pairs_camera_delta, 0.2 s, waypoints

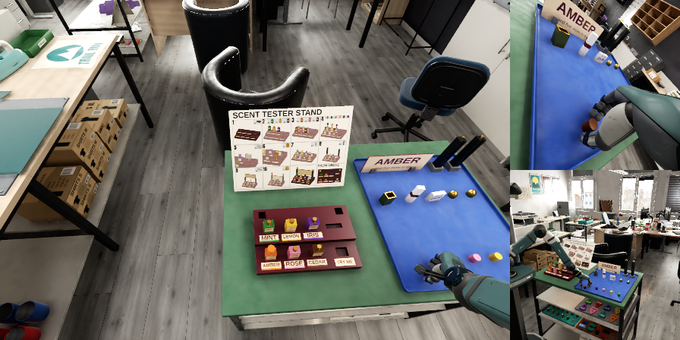R 522 304 712, 0 60 80, 69 -57 43, 34, tips 15 22 124, 21 71 125, 4 72 125. Base. Head 87 53. Camera 776, 0 -61 -80

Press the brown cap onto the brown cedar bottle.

position x=+0 y=+0 z=+0 rotation rx=+0.1 ry=+0.1 rz=+0.0 grip=+1 thumb thumb_x=+0 thumb_y=+0 thumb_z=+0 index index_x=+0 index_y=+0 index_z=+0 middle middle_x=+0 middle_y=+0 middle_z=+0 | base forward=+0 left=+0 turn_left=+0.0
